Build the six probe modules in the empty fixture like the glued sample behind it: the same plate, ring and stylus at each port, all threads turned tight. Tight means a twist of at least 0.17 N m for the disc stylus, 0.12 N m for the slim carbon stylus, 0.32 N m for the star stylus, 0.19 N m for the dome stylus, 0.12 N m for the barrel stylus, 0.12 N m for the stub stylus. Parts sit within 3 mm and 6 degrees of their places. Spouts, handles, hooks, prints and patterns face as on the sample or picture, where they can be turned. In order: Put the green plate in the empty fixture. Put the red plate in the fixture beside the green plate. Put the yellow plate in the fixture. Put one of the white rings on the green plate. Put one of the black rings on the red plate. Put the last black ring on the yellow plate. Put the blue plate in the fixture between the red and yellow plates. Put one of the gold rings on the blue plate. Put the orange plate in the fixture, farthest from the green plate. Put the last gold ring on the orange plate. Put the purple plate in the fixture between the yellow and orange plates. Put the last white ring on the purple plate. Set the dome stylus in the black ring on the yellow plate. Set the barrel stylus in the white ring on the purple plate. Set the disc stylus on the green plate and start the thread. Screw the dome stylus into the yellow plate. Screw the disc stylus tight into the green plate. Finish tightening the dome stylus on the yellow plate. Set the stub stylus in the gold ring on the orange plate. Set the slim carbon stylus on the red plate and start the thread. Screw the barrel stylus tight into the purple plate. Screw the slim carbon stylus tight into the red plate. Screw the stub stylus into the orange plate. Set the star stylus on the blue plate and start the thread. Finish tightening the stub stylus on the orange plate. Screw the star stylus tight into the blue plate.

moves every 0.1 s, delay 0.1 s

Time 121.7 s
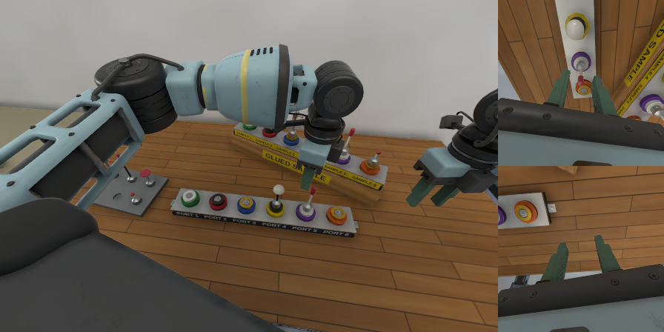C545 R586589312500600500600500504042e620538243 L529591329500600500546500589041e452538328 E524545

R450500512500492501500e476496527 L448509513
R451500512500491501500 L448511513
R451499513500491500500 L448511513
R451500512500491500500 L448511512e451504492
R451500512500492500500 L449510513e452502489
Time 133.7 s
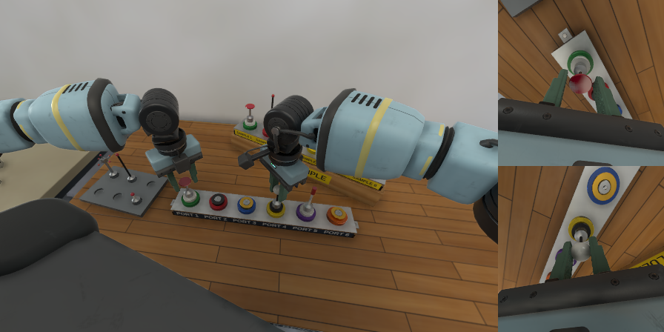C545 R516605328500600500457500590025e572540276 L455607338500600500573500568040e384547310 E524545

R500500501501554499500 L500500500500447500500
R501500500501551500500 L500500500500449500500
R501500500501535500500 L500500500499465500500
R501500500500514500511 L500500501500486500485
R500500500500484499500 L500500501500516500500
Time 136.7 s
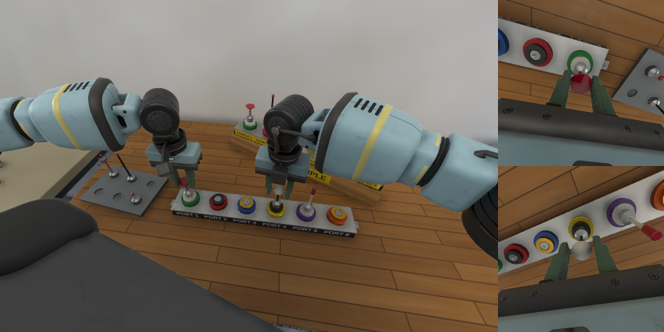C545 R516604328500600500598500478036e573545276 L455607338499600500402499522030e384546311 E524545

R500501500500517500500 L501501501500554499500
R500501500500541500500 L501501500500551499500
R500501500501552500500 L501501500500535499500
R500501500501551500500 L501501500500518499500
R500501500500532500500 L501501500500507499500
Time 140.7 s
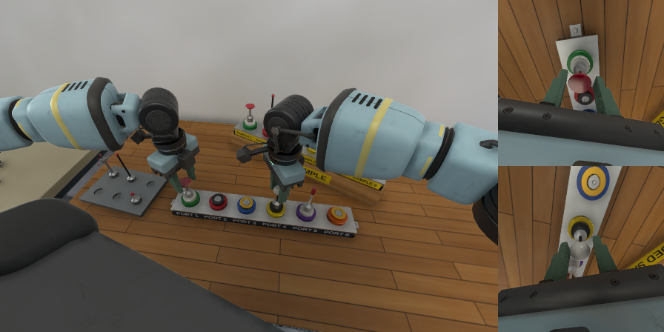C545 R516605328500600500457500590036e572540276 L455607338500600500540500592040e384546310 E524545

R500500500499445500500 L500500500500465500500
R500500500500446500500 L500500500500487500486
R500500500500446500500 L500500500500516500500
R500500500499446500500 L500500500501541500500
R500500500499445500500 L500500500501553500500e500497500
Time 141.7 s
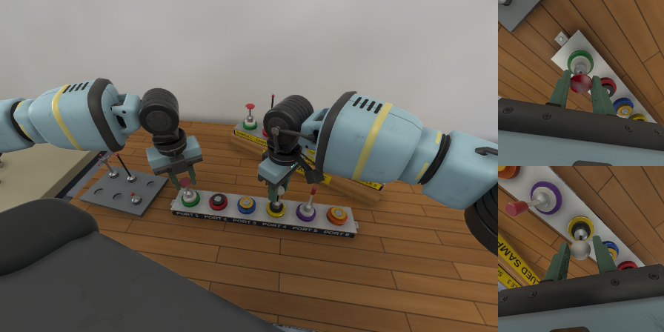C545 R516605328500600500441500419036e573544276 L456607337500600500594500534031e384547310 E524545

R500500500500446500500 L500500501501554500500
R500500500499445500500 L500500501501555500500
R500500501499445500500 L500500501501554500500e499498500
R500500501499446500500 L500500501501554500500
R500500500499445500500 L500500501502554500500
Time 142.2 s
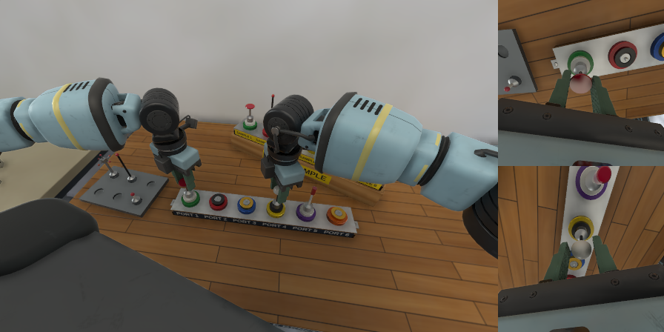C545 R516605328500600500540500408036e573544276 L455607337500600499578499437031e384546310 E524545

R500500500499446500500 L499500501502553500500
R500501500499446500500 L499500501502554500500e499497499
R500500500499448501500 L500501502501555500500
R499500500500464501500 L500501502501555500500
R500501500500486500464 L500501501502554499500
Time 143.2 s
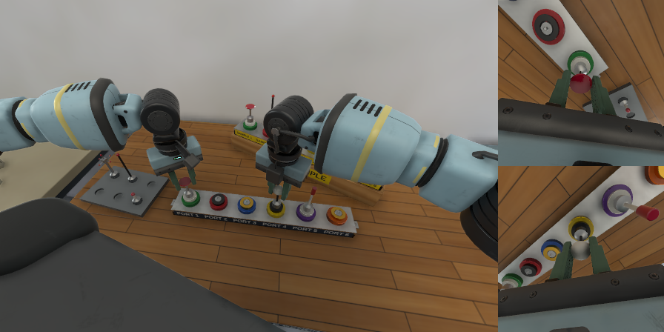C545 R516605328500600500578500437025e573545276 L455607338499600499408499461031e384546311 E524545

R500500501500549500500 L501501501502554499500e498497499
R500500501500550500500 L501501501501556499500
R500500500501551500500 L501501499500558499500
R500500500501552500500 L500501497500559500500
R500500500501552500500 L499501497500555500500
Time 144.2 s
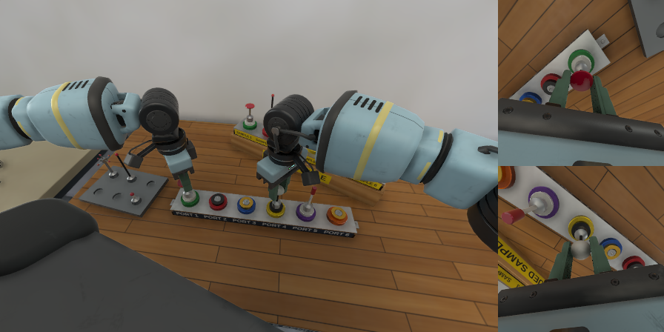C545 R516604328500600500420500441027e573543276 L455607338500600500450500587031e383545311 E524545

R499500501500522500500 L499501500501503500500
R499500501500512500500
hold
hold
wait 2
R500500501501528500500 L499501500500503500513
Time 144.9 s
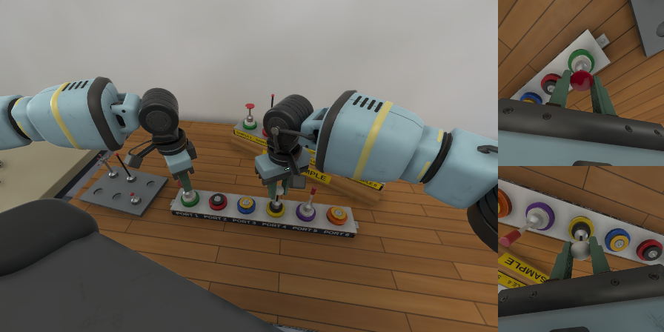C545 R516604328500600500408500461025e572543276 L455607337500600500451500587031e383545310 E524545

R500500501501548500500
R500500500500540500500e498494500
R500500499500524500500 L500499499
R499500499500513500500 L500493499500500500500
L499488500500498501500
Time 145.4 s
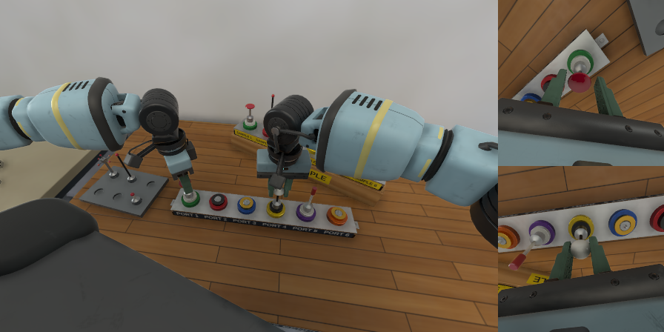C545 R516605328500600500400500506026e572541276 L455607338500600500453500588044e384545310 E524545

L492480500500491501500
L482477500500485500500
L469489500500483500500
L459503500500482500493
L455511501500482500500
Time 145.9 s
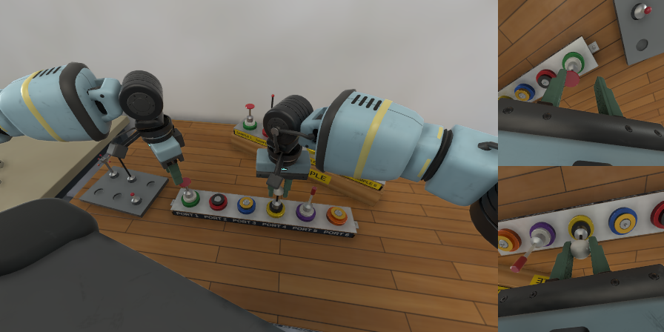C545 R516605328500600500400500508025e572541276 L448599338500600500437500577044e378544305 E524545

L455514501500482500500
L455516500500482500500
L456516500500482500500
L461517501500482500500
L468519501500482500500
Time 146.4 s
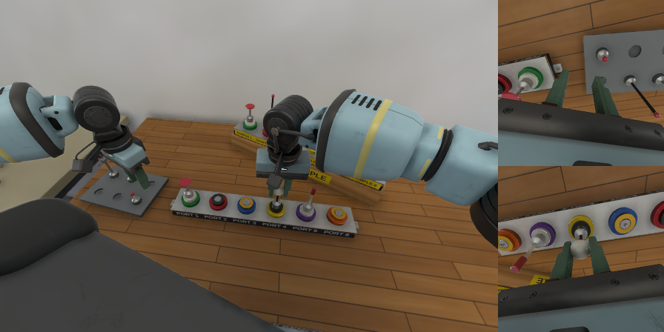C545 R516605328500600500400500508025e572541276 L423607338500600500414500551037e365546288 E524545

L481517500500483500500
L491514500500484501500
L497508500500490501500
hold
hold
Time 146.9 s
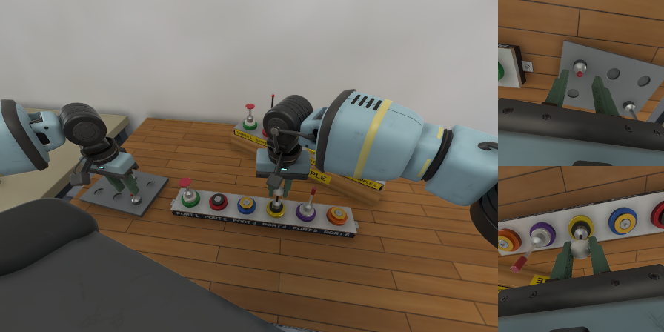C545 R516605328500600500400500508025e572541276 L413615338500600500403500524037e362547282 E524545

R500500499500505501516 L501506501500500500500
L501514502
L501522501
R500499501 L501526500
R500493501 L500521500
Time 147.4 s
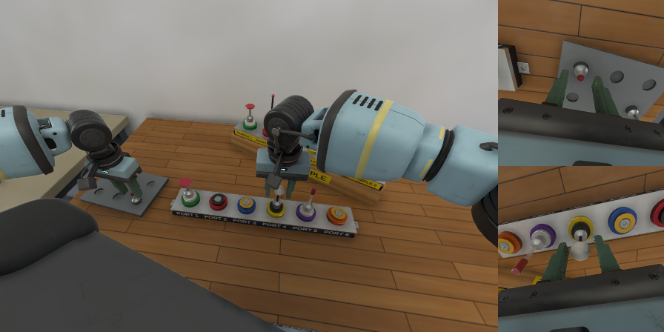C545 R516605328500600500401500511041e573541276 L414620338500600500403500524037e363547284 E524545

R500485500 L500514500501500499463
R503473496 L500507500
R507465491 L500502500500500500500
R517472479 L500499500
R527487467
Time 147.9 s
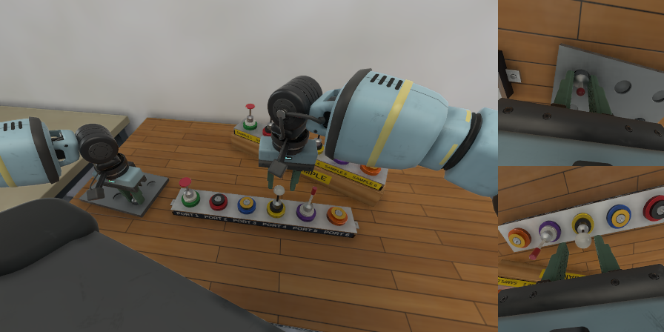C545 R517594326500600501401500513041e575535275 L414627338500600500403500524022e363548285 E524545

R533497462
R533501460 L501498500
R533504459 L500492500500498500500
R533504460 L500483500500496500500
R533504460 L500469500500491500500
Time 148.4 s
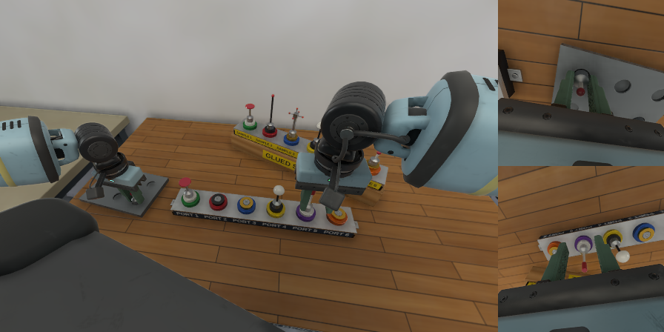C545 R534591306500600501401500513041e599532263 L414626338500600500403500523022e363548285 E524545

R533504459 L500456500500486500500
R533504459 L500449499499483500500
R533504460 L503448499499482501500
R533503460 L515453498499482501500
R533503461e527500456 L530462497499483500500
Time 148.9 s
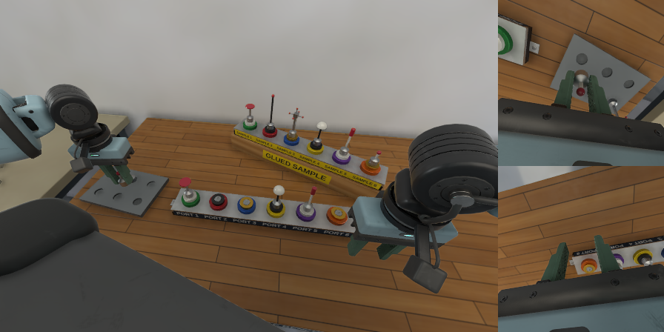C545 R552593284500600501401500513041e619534244 L414602338500600500400500497022e362546282 E524545

R531503463 L543475495500483500500
R527503466 L550487494500482500500e521495535
R521503475499500500500 L553495494499482500500e526492537
R513501485 L553499495499482500500e530491537
R506501493 L553502495500482500500e531494535
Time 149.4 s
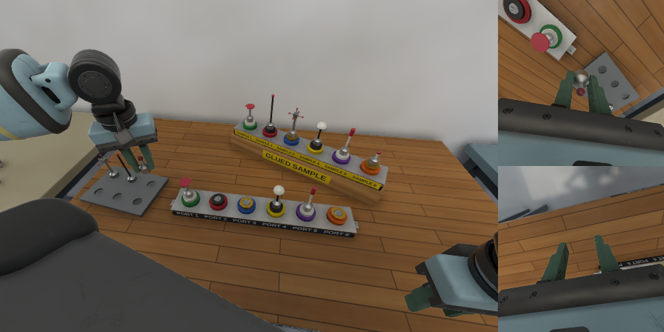C545 R568594266500600501401500513041e631535221 L438590336500600500407500463022e371543298 E524545

R502500498 L553501494500482499500e536494534
L553501494499482499500e538494532
L554500494500482500500
L554500494500482500500
L554501494500482500500
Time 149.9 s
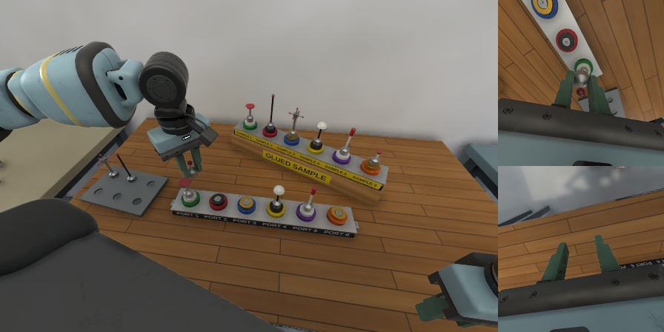C545 R570594264500600500401500513041e632535218 L467590333500600500425500434022e393539317 E524545

L553501495500482499500e550495521
L554500495500482499500e550494517
L554499494500482499500e552494513
L554500494500482500500
L553502494500482500500
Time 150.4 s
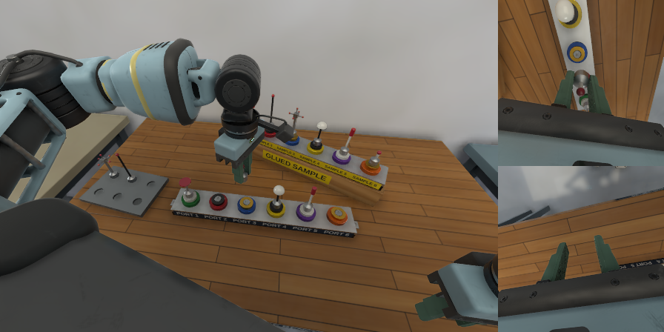C545 R570594264500600500401500513041e632535218 L498590330500600500451500413022e421537328 E524545

L553501494500482500500
L554500494500482499500
L554500494500482499500e552497495
L553500495500482500500e552496491
L553501495500482500500e552499487
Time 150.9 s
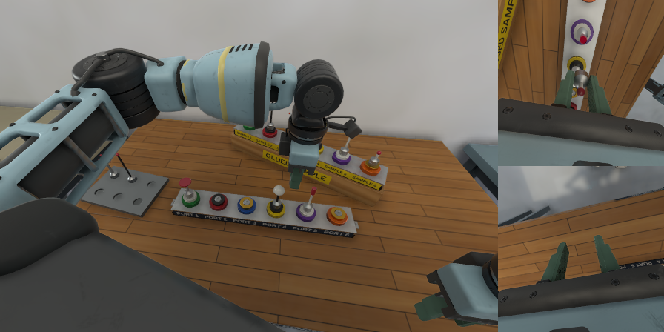C545 R570594264500600500401500513041e632536218 L527591327500600500484500401022e451536328 E524545

L554503494500482499500e552502483
L550508495500483499500e548505481
L538522496500483500500
L525535498501482500500
L512532500501482499500
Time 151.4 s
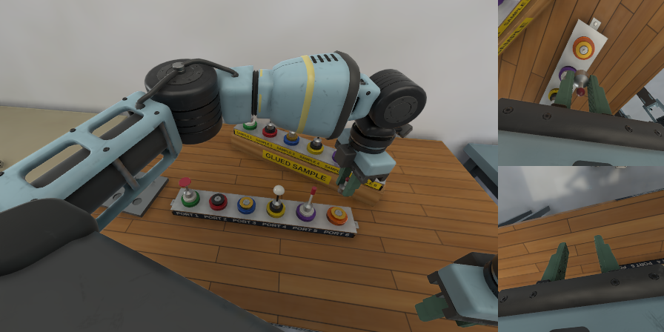C545 R569594264500600500401500513041e632535218 L554595324499600499518500402022e478539319 E524545

L503522501500484499500
L500511501500490500500
hold
hold
hold
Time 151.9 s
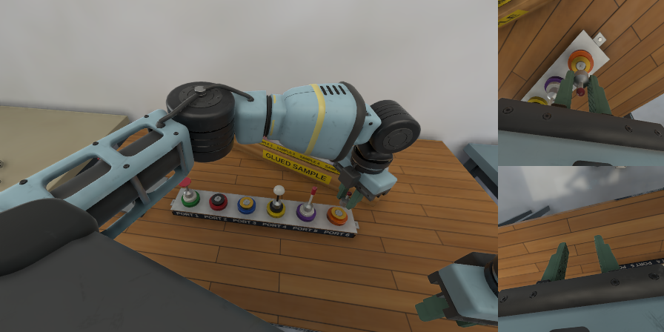C545 R569594264500600500401500513041e632535218 L558606324500600500540500408022e481544317 E524545

L499505500
L499512500
L500517500
L501518501
L501514501
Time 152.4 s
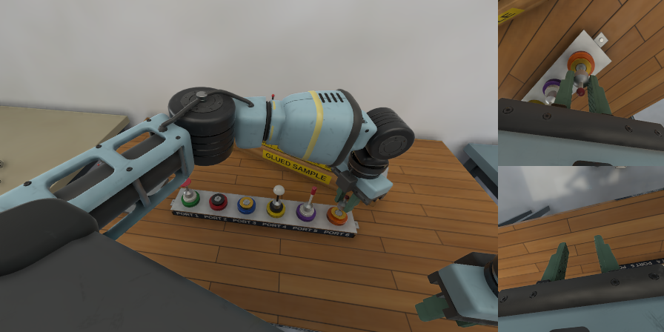C545 R569594264500600500401500513041e632535218 L557610323500600500539500408022e481547317 E524545

L500509500
L500506500
L500506500e500500499
L500504500
hold
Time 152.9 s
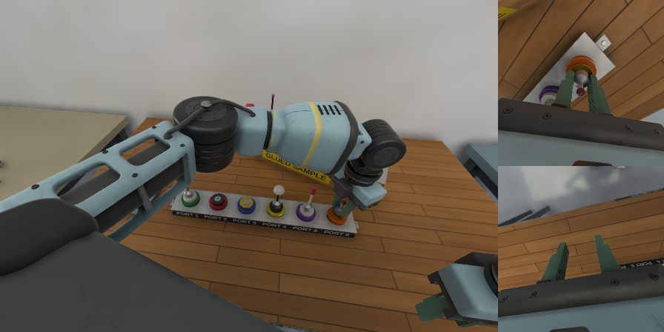C545 R570594264500600500401500513041e632535218 L558616324500600501539501408022e482550317 E524545

hold
hold
L500503500499500500515
hold
hold
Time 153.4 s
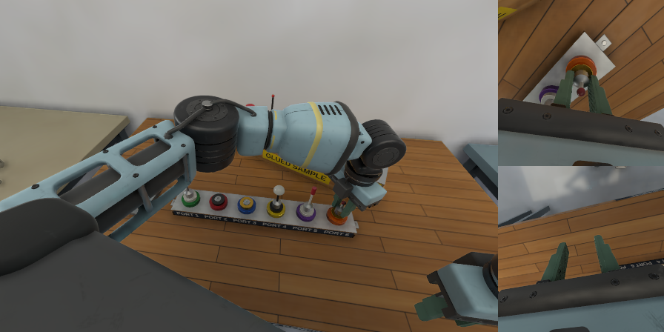C545 R570595264500600500401500513041e632536218 L557616324499600500540500408030e482550317 E524545

hold
L500498500
L500492500
L500483500
L500470500
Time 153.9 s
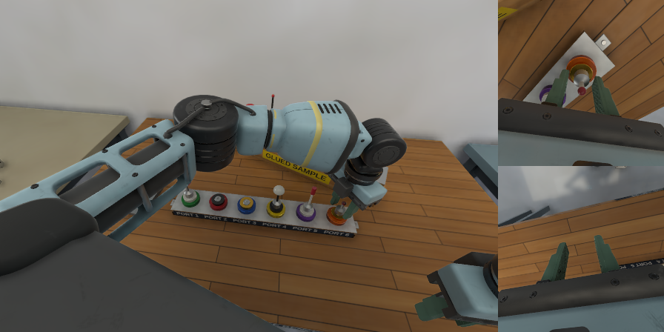C545 R570594264500600500401500513041e632536218 L557614324500600500539500408037e482549317 E524545

R499500501500498500486 L498459500
R498500504500492500500 L486458503e484474508
R495500508500485500500 L472465507500500500488
R491499516499482500500 L459478510
R487499523499482500500 L451490512
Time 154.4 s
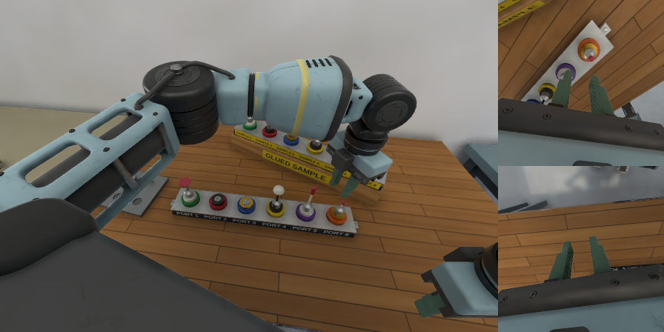C545 R568594266500600500400500497027e631536220 L549594326500600500539500408025e474538321 E524545

R484499530500482500500 L449497513e449496516
R482498534501481500500 L448499512e448497513
R481498535501482500500 L448500512e449498509
R481499534500482500500 L448500512
R482498535500482500500 L449498512
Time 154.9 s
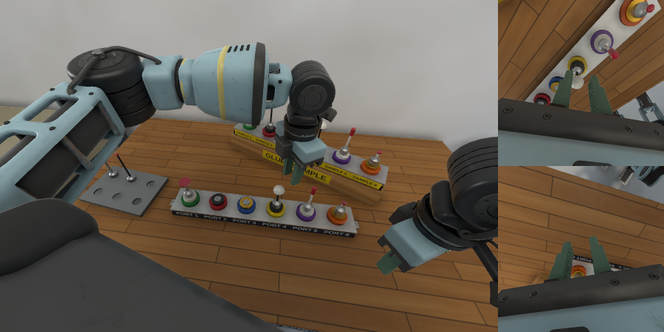C545 R559593283500600500407500463027e623535238 L521593332500600500540500408025e446536329 E524545

R482499535500482500500 L448501512
R481498535500482500500 L449500512e451500495
R481498535500481500500 L448499512e452500492
R481499535501481500500 L448499512e453501489
R481499535501482500500 L448499512e454502486
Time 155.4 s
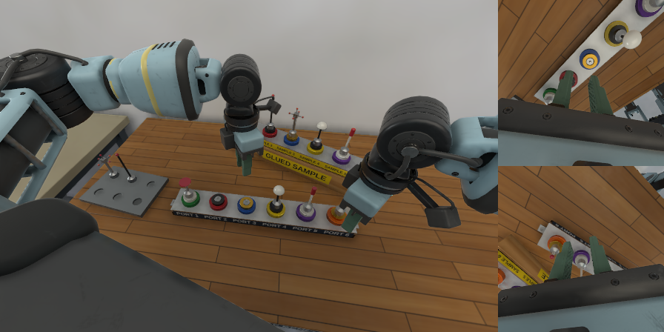C545 R548592303500600499426500432027e610535254 L492592339500600500540500408025e419537327 E524545

R482498535500482500500 L449498513501500500500e455502483
R482499534500482500500 L449500513e457504481
R483499531500482500500 L448500512e460504479
R486498525501482500500 L449499512
R491498518501481500500 L448498512
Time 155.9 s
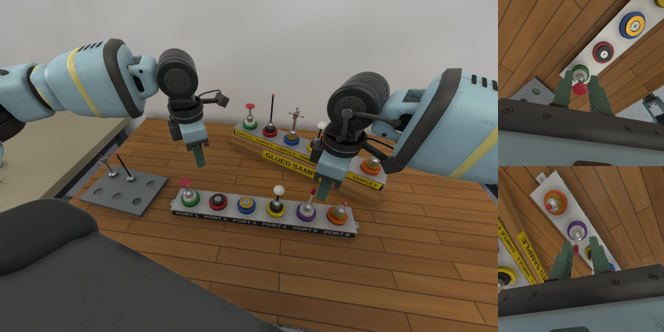C545 R538592321500600499454500411027e595536266 L463592345501600500539500408025e394539317 E524545

R495500511500483500500 L449499512
R497500505500489500500 L449499513
L449500513
L449499512
L449499512
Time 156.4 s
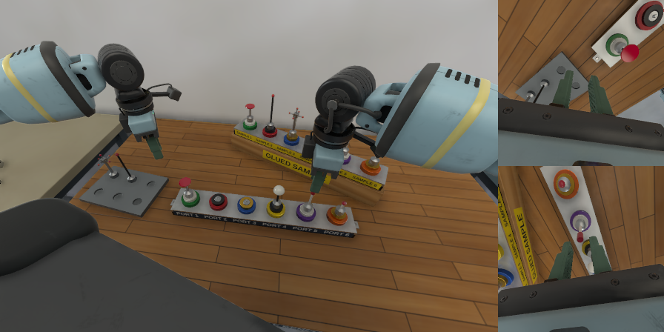C545 R536591325500600500473500404027e589537269 L434591352500600500539500408025e377542304 E524545

L449499512
L449500512
L452502512
L457506511
L471510507
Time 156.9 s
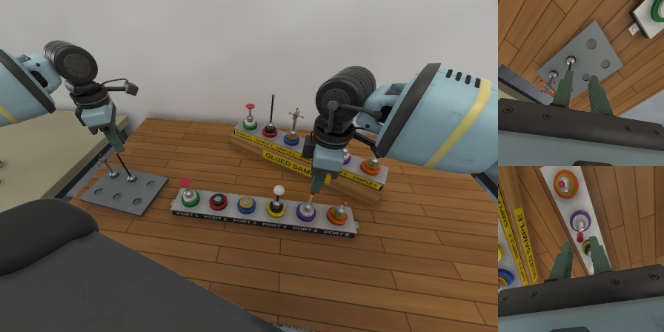C545 R536591325500600500473500404027e589537269 L407592358500600499539499408025e368544293 E524545

L486512503
L496508501
L499503501
hold
R500500501
hold
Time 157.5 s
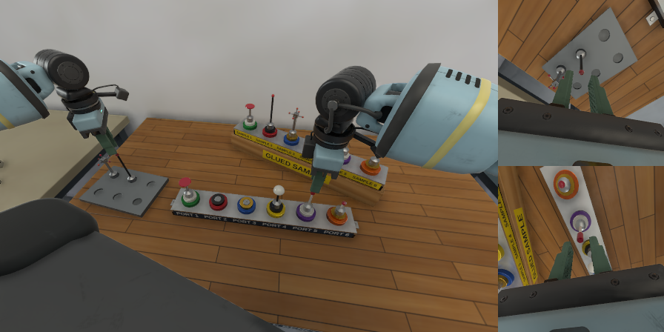C545 R536591325500600500473500404027e589537269 L401596360500600500539500408025e367545291 E524545

R500501500 L501501500
R501507500 L501507500
R501514500 L500514500
R501523500 L500522500
R500528500 L501527500
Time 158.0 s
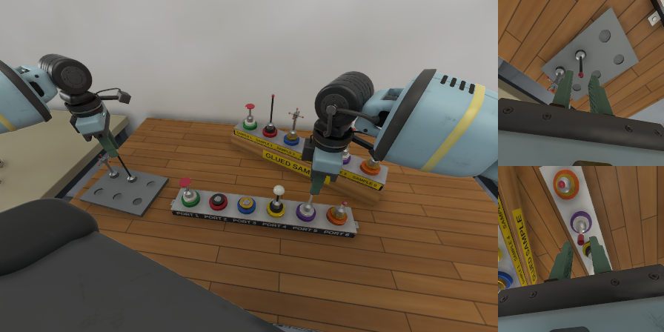C545 R536595325500600500473500404027e589539269 L401599360500600500539500408025e367545291 E524545

R500524500 L501523500
R500515500500500501473 L500515500501500499475
R500506500500501501500 L500506500
R500502500500502500500 L500502499500500500500
R500500500500504500500 L500500500
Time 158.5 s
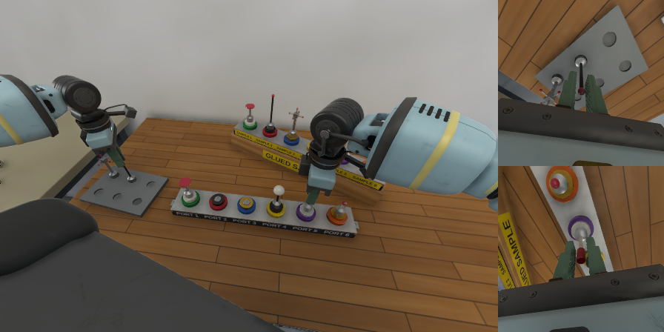C545 R536605325500600500472500404011e590544269 L401609360500600500539500408009e367547291 E524545

R500500500500509500500
R500500500501526500500e500496500
R500500500501544499500 L500499500
R500500501500552500500 L500493500500499500500
R500500501500552500500 L500484500500497500500
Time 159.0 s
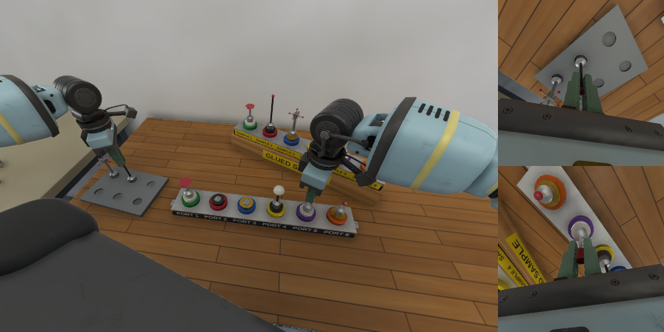C545 R536605325500600500437500422010e590543270 L401609360500600500539500408006e367547291 E524545

R500500500501552499500 L500471500500492500500
R500500500501553499500 L501460499500487500500
R500500500501553500500 L506454498500484500500
R500500500501553500500e500495500 L514455495499484500500
R500500500501552500500 L528466491499484500500e505492509
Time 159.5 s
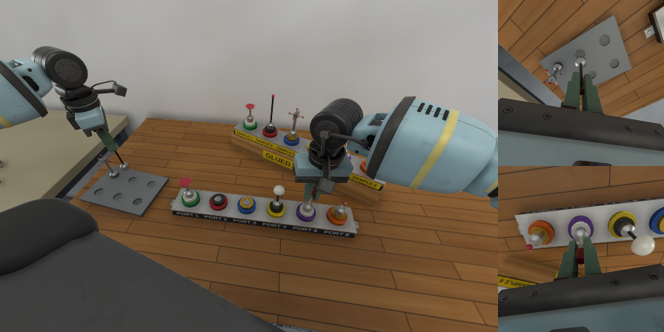C545 R536605326500600500401500512010e590543270 L402591359500600501556500417005e367545291 E524545

R500500500500552500500 L540479487499484500500e507491512
R500500500500552500500 L546489485499484500500e509493514
R500501500500553500500 L548496484499483500500e511495515
R500500500501553499500 L549497483500483500500
R500500500501553499500 L549497483500484500500
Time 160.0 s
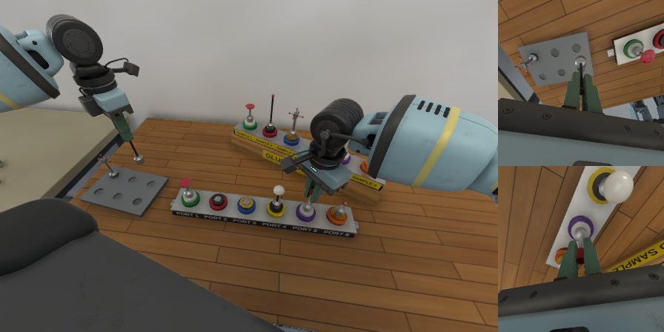C545 R536605325500600500456500590010e589541270 L423580352500600500579500438005e372541298 E524545

R500500500500553500500 L549498484499484500500
R500500500500549500500 L549498484499483499500
R500500500500534500500 L549498484500483499500e524490521
R500500500500514500510 L548498484500484500500e528489522
R500500500500484500509 L548498484499484500500e530491522
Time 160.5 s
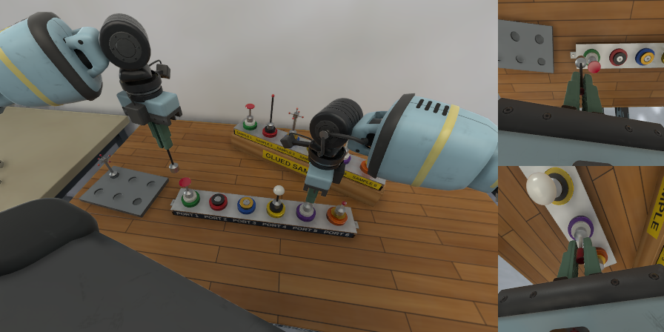C545 R536605325500600500542500591010e589540270 L451579343500600500594500466005e383537309 E524545

R500500500500458500500 L547501484499483500500e532492521
R500500500500447501500 L541510486500483499500e529496517
R500500500499446501500 L533520489500483499500e523502513
R500500500499446500500 L518522494500484499500
R499501500500450500500 L506518498500485500500
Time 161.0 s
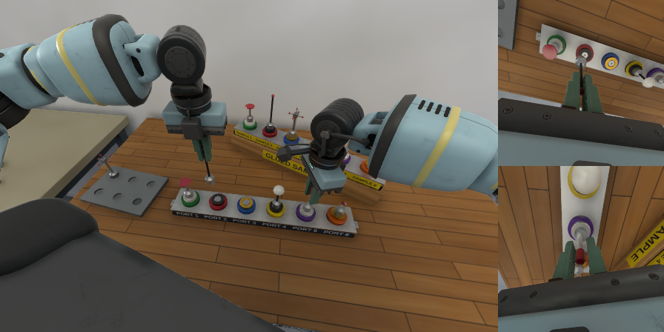C545 R536605326500600500474500597019e589541270 L474583336500600500600500496005e399534320 E524545

R499500500500469500500 L501509500500490500500
R500500500500489500500
hold
hold
R500500500500478500500 L499506500
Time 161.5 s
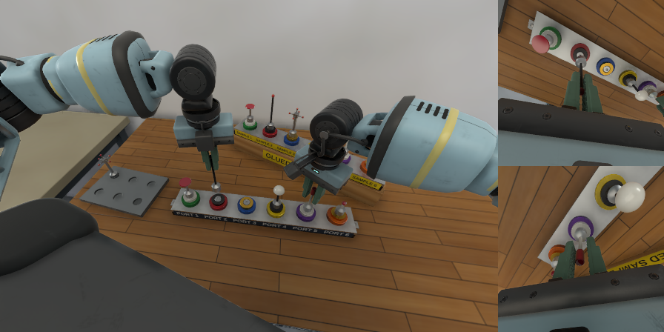C545 R536605326500600500432500573019e589542270 L476588335500600500599500511005e401536321 E524545

R500500500500455500500 L499512500
R500500500500447500500 L499516499
R500500500499446500500 L500516499
R500501500499445500500 L500513500
R500500500499445500500 L500509500
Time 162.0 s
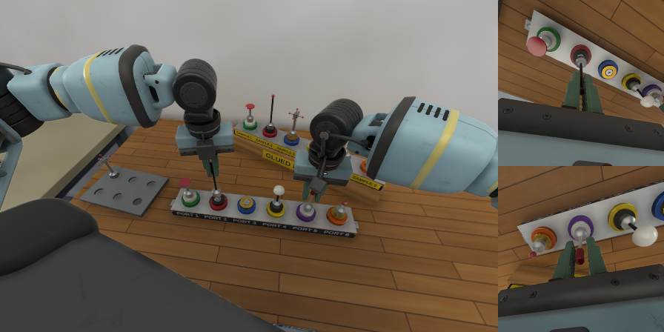C545 R536605326500600500400500508019e589543270 L476594335500600500599500511005e400538321 E524545

R500500500499446501500 L500507500
R500500500500447501500 L500506500500501500500
R500500500500446500500 L500504500500504500500
R500500500500446500500e500498500 L500503500500510500500
R500501501499446500500 L500503500500527499500e498499499
